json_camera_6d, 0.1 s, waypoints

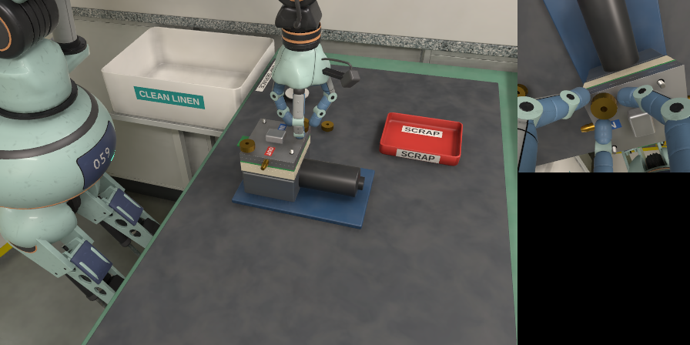R 74 -86 806, 6 75 65, -93 28 -23, 31, tips 0 -24 146, 20 12 147, -20 11 147. Base. Camera 603, -6 -75 -66
{"arm": {"position": [0.074, -0.086, 0.806], "rotation": [0.354, 0.596, -0.721, -0.933, 0.276, -0.230], "gripper": 0.031, "thumb": [0.000, -0.024, 0.146], "index": [0.020, 0.012, 0.147], "middle": [-0.020, 0.011, 0.147]}, "base": [0.000, 0.000, 0.000]}

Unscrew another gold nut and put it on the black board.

{"arm": {"position": [0.074, -0.086, 0.806], "rotation": [0.349, 0.597, -0.723, -0.935, 0.273, -0.226], "gripper": 0.030, "thumb": [0.000, -0.023, 0.147], "index": [0.020, 0.012, 0.146], "middle": [-0.020, 0.011, 0.147]}, "base": [0.000, 0.000, 0.000]}
